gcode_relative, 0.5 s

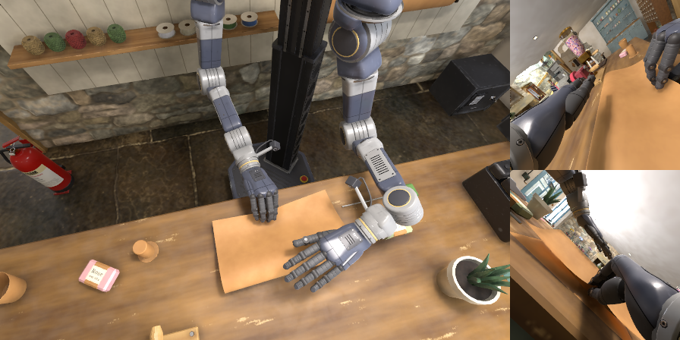R 440 218 928, 50 52 -70, 31 64 70, 0, tips 14 39 125, 21 50 126, 4 48 126, -12 47 122, -27 49 110. L 490 361 957, 39 -21 -89, -79 42 -45, 30, tips 56 -104 74, 27 -143 97, 4 -153 102, -18 -145 98, -39 -120 88. Camera 660 306 1608, -41 -26 -87, -53 85 0

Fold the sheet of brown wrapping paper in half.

T2 G91 G1 X8.2 Y-6.5 Z-5.0 A-0.5 B-1.1 C-2.4 S29.8
